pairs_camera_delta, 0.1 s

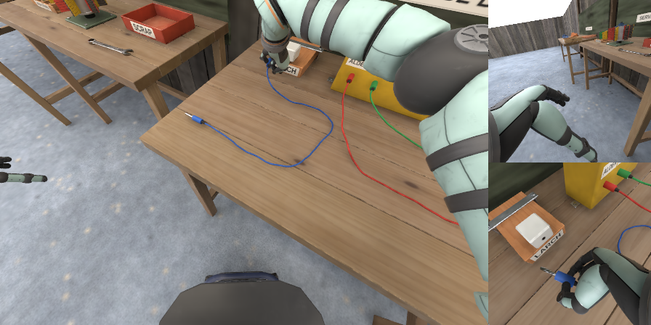R 71 -294 527, -40 -19 90, 76 47 44, 4, tips 14 27 90, 15 48 92, 6 38 53. L -441 15 343, 18 -4 98, 93 33 -16, 81, tips 13 10 103, 18 -89 104, 3 -89 105. Base. Camera 357, 1 -52 -85

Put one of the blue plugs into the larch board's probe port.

R: position x=+7 y=+1 z=+0 rotation rx=+0.9 ry=+0.1 rz=+8.7 grip=-4 thumb thumb_x=+1 thumb_y=+9 thumb_z=-4 index index_x=+2 index_y=-9 index_z=-5 middle middle_x=+0 middle_y=+0 middle_z=+1 | L: position x=+0 y=+0 z=+0 | base forward=+0 left=+0 turn_left=+0.0
